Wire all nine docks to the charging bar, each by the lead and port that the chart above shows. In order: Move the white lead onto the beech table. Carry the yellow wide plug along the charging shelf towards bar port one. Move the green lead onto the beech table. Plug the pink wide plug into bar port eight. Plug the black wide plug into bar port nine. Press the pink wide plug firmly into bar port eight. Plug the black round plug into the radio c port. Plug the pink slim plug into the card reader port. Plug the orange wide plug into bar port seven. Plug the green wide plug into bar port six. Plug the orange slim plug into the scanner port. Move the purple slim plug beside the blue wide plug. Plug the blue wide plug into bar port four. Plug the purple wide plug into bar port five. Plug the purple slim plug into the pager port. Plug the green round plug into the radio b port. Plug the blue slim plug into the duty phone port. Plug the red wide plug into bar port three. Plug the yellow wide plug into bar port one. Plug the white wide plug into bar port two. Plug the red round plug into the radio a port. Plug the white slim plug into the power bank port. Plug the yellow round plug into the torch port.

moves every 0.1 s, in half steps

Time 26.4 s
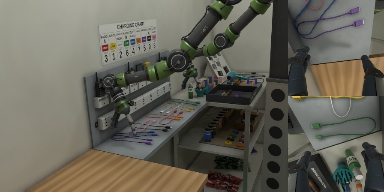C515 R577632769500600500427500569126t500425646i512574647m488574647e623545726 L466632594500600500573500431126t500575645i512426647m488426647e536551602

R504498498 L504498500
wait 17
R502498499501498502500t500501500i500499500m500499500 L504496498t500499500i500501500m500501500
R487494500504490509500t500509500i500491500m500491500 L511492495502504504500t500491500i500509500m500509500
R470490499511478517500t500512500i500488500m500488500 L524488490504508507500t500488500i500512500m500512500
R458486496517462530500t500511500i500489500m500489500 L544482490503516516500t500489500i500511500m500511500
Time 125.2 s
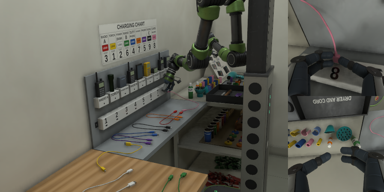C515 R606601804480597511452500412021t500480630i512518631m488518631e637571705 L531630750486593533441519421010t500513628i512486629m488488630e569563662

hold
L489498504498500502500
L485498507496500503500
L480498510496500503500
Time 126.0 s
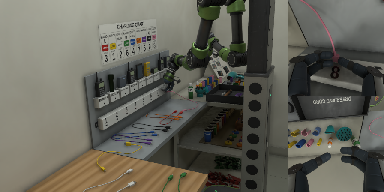C515 R607601803480597511452500412021t500480630i512518631m488518631e637571705 L530630750485594531441517421009t500512627i512484629m488487631e568562664

hold
hold
L483498508495500505500
L487498507491500506500
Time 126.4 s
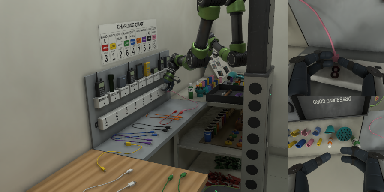C515 R607601803480597511452500412021t500480630i512518631m488518631e637571705 L530630750485594530441516421009t500512626i512484629m488488631e568562664

L487498505502500500500
L487500505517500492500
L483500506518500500500
L481502508508500511500
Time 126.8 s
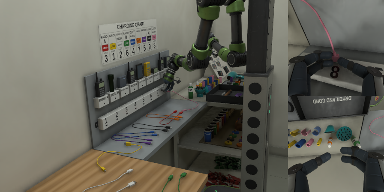C515 R606601804480597511452500412021t500480630i512518631m488518631e637571705 L530630750486593534441520422009t500512626i512484629m488487631e569563662

L482500510495500507500
L480496510489500494500
hold
L480498510497500496500
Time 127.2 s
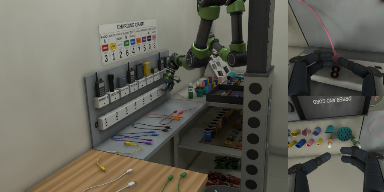C515 R607601804480597511452500412021t500480630i512518631m488518631e637571705 L530630750486594530441516421009t500512626i512484629m488487631e568562664

hold
L481498508503500504500
hold
hold
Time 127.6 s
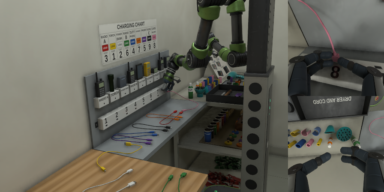C515 R607601804480597511452500412021t500480630i512518631m488518631e637571705 L530630750485594531441516421009t500512626i512484629m488487631e568562664

hold
L491500504
L500500498
L503500495
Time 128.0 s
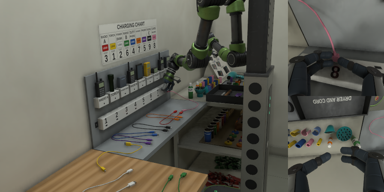C515 R606601804480597511452500412021t500480630i512518631m488518631e637571705 L530630750485594531441516421009t500512626i512484629m488488632e569562664

L505500495
hold
hold
hold
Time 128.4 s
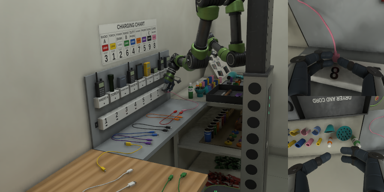C515 R606601804480597511452500412021t500480630i512518631m488518631e637571705 L531630749485594531441516421008t500511625i512485630m488487632e569563663

Lt500487492m500515489
hold
Lt500488494i500512494m500514490
L500498500t500487492i500513492m500515489
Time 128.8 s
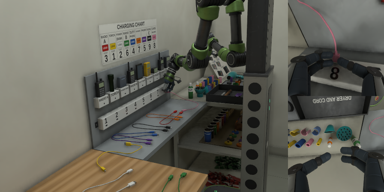C515 R606601804480597511452500412021t500480630i512518631m488518631e637571705 L531630749485594531441516421008t500511626i512485630m488487632e569563663

L504498497
L507498496
L513498493t500487492
L518498490t500490495i500511495m500513491
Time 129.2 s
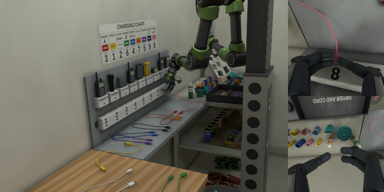C515 R606601804480597511452500412021t500480630i512518631m488518631e637571705 L532630749485594531441516421008t500511626i512486630m488487632e570563662

L519500486t500492496i500508496m500511492
L521500483
L519508486t500490495m500510493
L518516488
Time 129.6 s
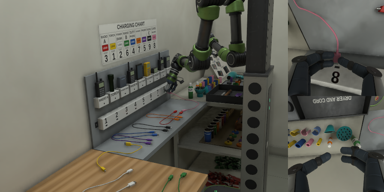C515 R606601804480597511452500412021t500480630i512518631m488518631e637571705 L535630747485594531441516421008t500513627i512488629m488488630e571564660

L513516493t500488493i500507496m500510494
hold
hold
hold
hold
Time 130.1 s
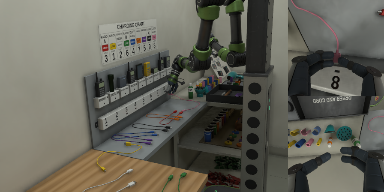C515 R606601804480597511452500412021t500480630i512518631m488518631e637571705 L537633747485594531441516421008t500513628i512488629m488488630e572565659

L492490502487494499500
L485482505477490497500
L480474512469486496500
L482476510469486496500
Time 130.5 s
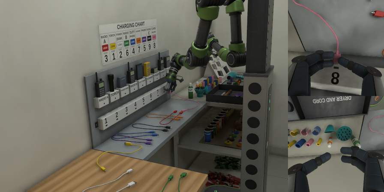C515 R606601804480597511452500412021t500480630i512518631m488518631e637571705 L535631747485597520445509417008t500513628i512488629m488488630e570560667

L488484509477490497500t500488492i500507497m500510496
L490492502
L494500499
L495502497
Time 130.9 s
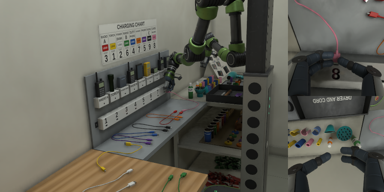C515 R606601804480597511452500412021t500480630i512518631m488518631e637571705 L532629749486599509448501414008t500512627i512487630m488487632e567555675

hold
hold
L500500500i500509495m500511494
hold
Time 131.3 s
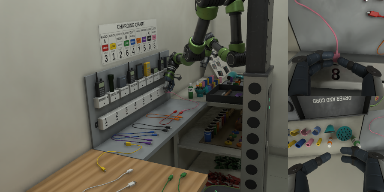C515 R606601804480597511452500412021t500480630i512518631m488518631e637571705 L532630749486599510448501414008t500512627i512487630m488487632e567554676

hold
L499498496507500496500
L499496494513500493500
L497496495513498493500
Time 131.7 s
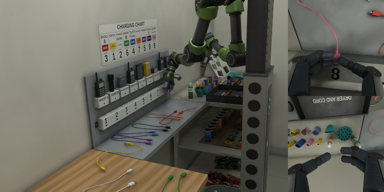C515 R606601804480597511452500412021t500480630i512518631m488518631e637571705 L532629749488598514448506415008t500512627i512487630m488487632e567556674

L497498496
L496500501
L496500501
L496498501
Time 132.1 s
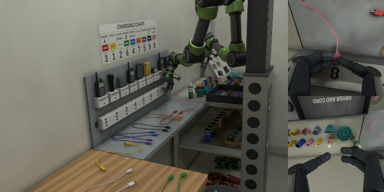C515 R606601804480597511452500412021t500480630i512518631m488518631e637571705 L531630749489598516449508414008t500512627i512487630m488487632e566557673

L496498501
hold
Lt500487491i500510494m500512493
L498498498t500485489i500512492m500514492
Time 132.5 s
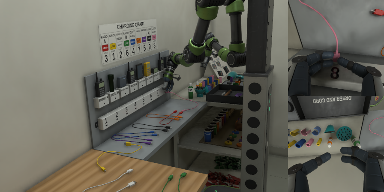C515 R606601804480597511452500412021t500480630i512518631m488518631e637571705 L531630749489598516449508414008t500512627i512487630m488487632e566556673

Lt500484488i500513492m500515491
hold
hold
L496498499504502497500
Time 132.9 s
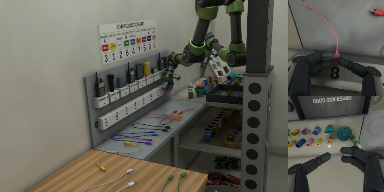C515 R606601804480597511452500412021t500480630i512518631m488518631e637571705 L531630749489598515449508414008t500512627i512487630m488487632e566556673

L496498499505502497500
L494498501500500500500
L494498501493498506500
L495498503495498505500
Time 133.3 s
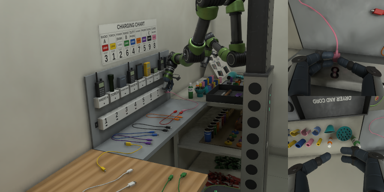C515 R606601804480597511452500412021t500480630i512518631m488518631e637571705 L531630749490598515449508414008t500511627i512487630m488487632e566556674

L494498501500500502500
hold
hold
L494498501502500500500
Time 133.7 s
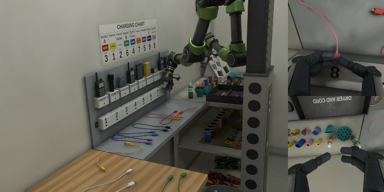C515 R606601804480597511452500412021t500480630i512518631m488518631e637571705 L531630749489598515449508415008t500512627i512487630m488487632e566556674

hold
hold
L494498501506500501500
L492498502509500502500
L490500502503500505500
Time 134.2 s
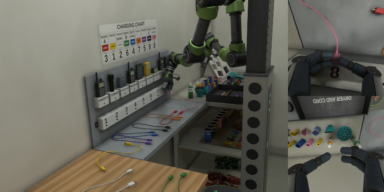C515 R606601804480597511452500412021t500480630i512518631m488518631e637571705 L530630749489598517449509415008t500511627i512487630m488487632e566557672

L491498504493498508500
L491498504495498505500
L491496504500500500500
hold
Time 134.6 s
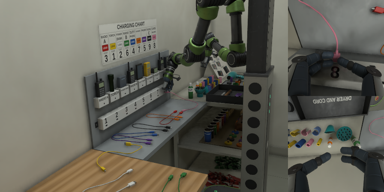C515 R606601804480597511452500412021t500480630i512518631m488518631e637571705 L530630749487598515449506414008t500512627i512487630m488487632e566556674

hold
hold
hold
L489498504
L487498505502498502500
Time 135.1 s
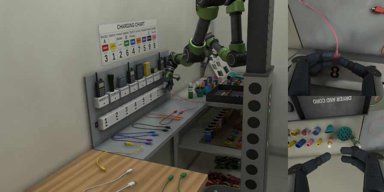C515 R606601804480597511452500412021t500480630i512518631m488518631e637571705 L530630749488598516448507415008t500511627i512487630m488487632e566556674

Li500514491
L485498507503500504500
L485500507503500504500
hold
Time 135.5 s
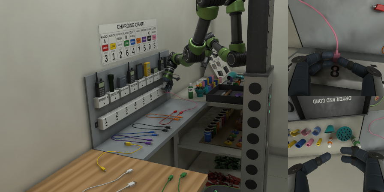C515 R606601804480597511452500412021t500480630i512518631m488518631e637571705 L530630750487598517448508415008t500512627i512487630m488487632e566556674

L491498504
hold
hold
L487498505500500498500
L485498507
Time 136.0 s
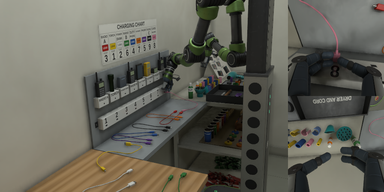C515 R606601804480597511452500412021t500480630i512518631m488518631e637571705 L530630750487598517448508415008t500511627i512487630m488487632e566556674

L485498507500498498500
L487498507t500485490i500514492m500516490
L491498504500498498500
L496498499499500496500
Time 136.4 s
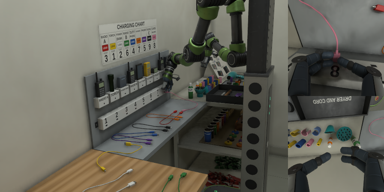C515 R607601804480597511452500412021t500480630i512518631m488518631e637571705 L530630750488598516448508415008t500512627i512487630m488487632e565555674

L500496498
L503498495
hold
L503498495500498500500
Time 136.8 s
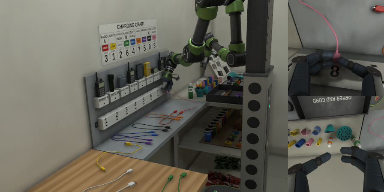C515 R606601804480597511452500412021t500480630i512518631m488518631e637571705 L530630750489598516448508415008t500512627i512487630m488487632e566556674

hold
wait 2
L499498496t500488492i500510494m500512492
L498498498t500496498i500504499m500504498
Lt500501500i500499500m500499500
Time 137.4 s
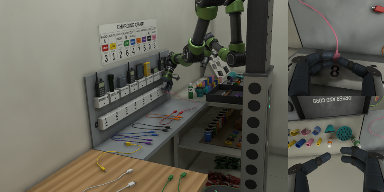C515 R606601804480597511452500412021t500480630i512518631m488518631e637571705 L530630750489598516449508415008t500512627i512487630m488487632e566556674

Lt500502500i500498500m500498500
L500496498t500504500i500496500m500496500
L502496498503500504500t500504500i500495500m500495500
L503490495506500507500i500497500m500495500
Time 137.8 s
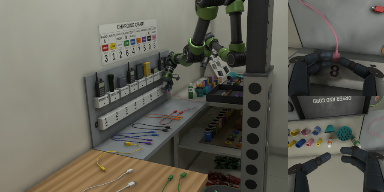C515 R606601804480597511452500412021t500480630i512518631m488518631e637571705 L530629750488598516449508415015t500515627i512483630m488484632e566556674

L507484492506500509500m500495500
L512476489507500513500
L518470486510500516500m500497500
L523468483512500520500t500502501m500499499
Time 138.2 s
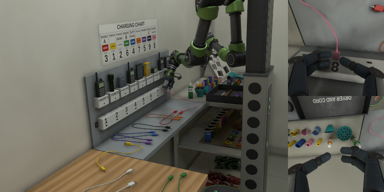C515 R606601804480597511452500412021t500480630i512518631m488518631e637571705 L531625749481596521448508415018t500516627i512482630m488480632e568559669

L523470481512500520500t500503502m500501499
L517480484
hold
Lt500501501
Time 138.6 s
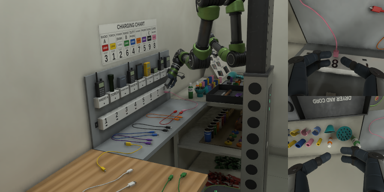C515 R606601804480597511452500412021t500480630i512518631m488518631e637571705 L534622747474593525447508415020t500519629i512482630m488481631e572563663

Li500499500
hold
L503496495
L514492477500496500500
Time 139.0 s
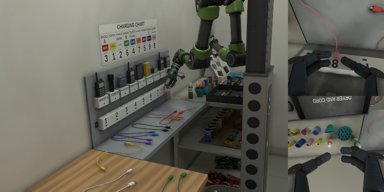C515 R606601804480597511452500412021t500480630i512518631m488518631e637571705 L534622747474593525447508415021t500519629i512481631m488481631e572563663

L523488452504492501500
L523492415516478501500
L515498387531462500500
L504506371540442496500
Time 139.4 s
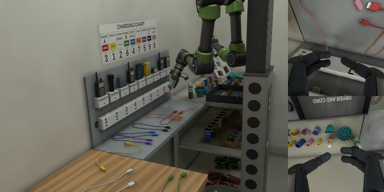C515 R606601804480597511452500412021t500480630i512518631m488518631e637571705 L537621736471591529457514411021t500519629i512481631m488481631e574568649

L495510368545430493500
L492514381543420489500
L488516392540416486500
L486516405533412483500
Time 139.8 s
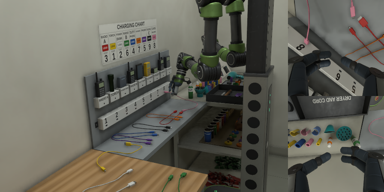C515 R606601804480597511452500412021t500480630i512518631m488518631e637571705 L535623713459584536506542409021t500519629i512481631m488481631e577572627

L487514409528412480500
L486514413524410479500
L486514415520410477500
L485516417515408476500
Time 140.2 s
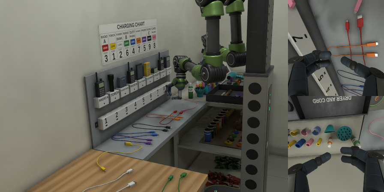C515 R606601804480597511452500412021t500480630i512518631m488518631e637571705 L532626698453585525555550433021t500519629i512481631m488481631e581572617

L483516418512408477500
L481516418507408476500
L481516416505408476500
L481518416503408475500
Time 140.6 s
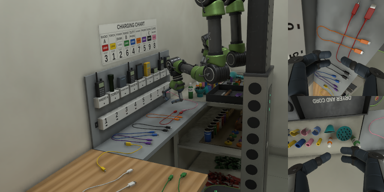C515 R606601804480597511452500412021t500480630i512518631m488518631e637571705 L530629685457590507585543469021t500519629i512481631m488481631e584572614

L480518414503408473500
L477520411500410471500
L474522405500410471500
L473526401500410469500
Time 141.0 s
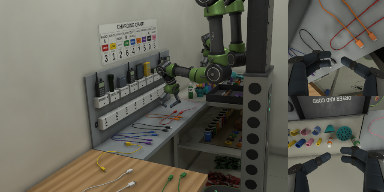C515 R606601804480597511452500412021t500480630i512518631m488518631e637571705 L525633668477596487593526526021t500519629i512481631m488481631e587572614

L473530397500410469500
L469534392502410469500
L468540386502414469500
L469544390504426471500
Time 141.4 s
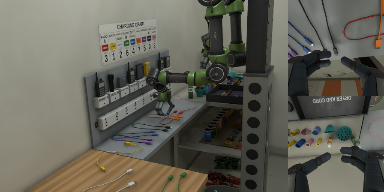C515 R606601804480597511452500412021t500480630i512518631m488518631e637571705 L521639649505598483570508571021t500519629i512481631m488481631e587572619

L473548401505442476500
L481548428503464485500
L488544453
L495528477
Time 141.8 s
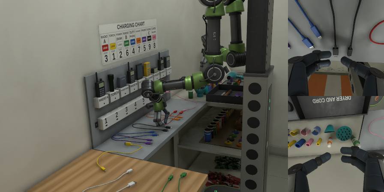C515 R606601804480597511452500412021t500480630i512518631m488518631e637571705 L518647638518598488554500584021t500519629i512481631m488481631e582573621

L498514490
hold
hold
hold
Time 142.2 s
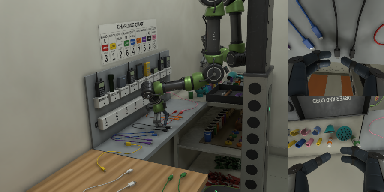C515 R606601804480597511452500412021t500480630i512518631m488518631e637571705 L517648637517598487554501584021t500519629i512481631m488481631e581573622

hold
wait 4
L504506501502504500500
L506512501502508500500
L506516501504512497500
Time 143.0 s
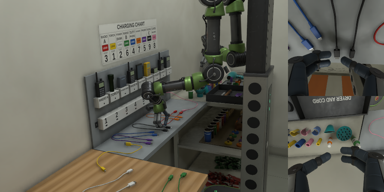C515 R606601804480597511452500412021t500480630i512518631m488518631e637571705 L518649637517598488556501583021t500519629i512481631m488481631e581573622

L506516501504514497500
L504522501
L504528499
L502528500
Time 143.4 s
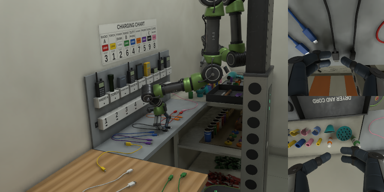C515 R606601804480597511452500412021t500480630i512518631m488518631e637571705 L518653638518598488561499579021t500519629i512481631m488481631e580573622

L502524498
L500516498
Li500500501
hold
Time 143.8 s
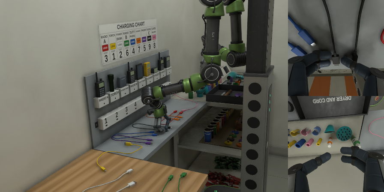C515 R606601804480597511452500412021t500480630i512518631m488518631e637571705 L518655638517598488561499579021t500519629i512482629m488481631e578572622

Li500499502
hold
Lt500497501i500502502m500505500
Lt500496501i500503502
L502506500i500503502m500505500
